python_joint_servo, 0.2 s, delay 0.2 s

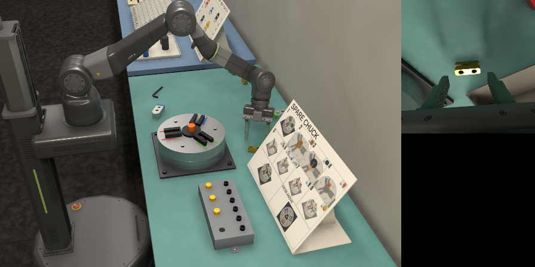R joints 6 69 54 -19 64 -62, 692 -198 58, -13 -28 -95, 90 -43 0, 62. Torso joints 509. Base. Camera 230 -1480 1051, 15 80 -59, 98 -19 0
arm.servo_j([0.110, 1.201, 0.942, -0.331, 1.123, -1.074])
arm.gripper.move(0.062)
torso.move(0.509)
base.move(0.000, 0.000, 0.000)

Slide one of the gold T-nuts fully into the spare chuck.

arm.servo_j([0.121, 1.246, 0.947, -0.342, 1.071, -1.064])
